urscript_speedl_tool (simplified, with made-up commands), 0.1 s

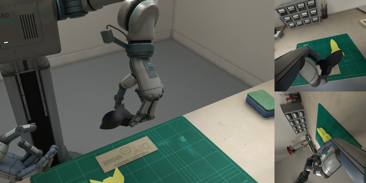R -185 404 406, 78 -50 38, 61 75 -25, 46, tips 15 17 122, 23 78 122, 7 78 123, -8 31 79, -18 32 70. L -15 418 510, -44 90 -7, -69 -29 67, 41, tips 15 -15 122, 23 -72 123, 6 -70 123, -8 -28 64, -17 -31 56. Camera 1405, 1 57 82, 100 -1 0

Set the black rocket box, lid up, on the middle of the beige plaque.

right: speedl(in_tool([0.000, 0.000, 0.000, 0.00, 0.00, 0.00]), a=5)
right: rq_move(129)
right: set_thumb([0.000, 0.000, 0.000])
right: set_index([0.000, 0.000, 0.000])
right: set_middle([0.000, 0.000, 0.000])
right: set_ring([0.000, 0.000, 0.000])
right: set_little([0.000, 0.000, 0.000])
left: speedl(in_tool([-0.042, -0.032, 0.043, 0.30, -0.44, 0.40]), a=5)
left: rq_move(184)
left: set_thumb([0.000, 0.000, 0.000])
left: set_index([0.000, 0.000, 0.000])
left: set_middle([0.000, 0.000, 0.000])
left: set_ring([0.000, 0.000, 0.000])
left: set_little([0.000, 0.000, 0.000])
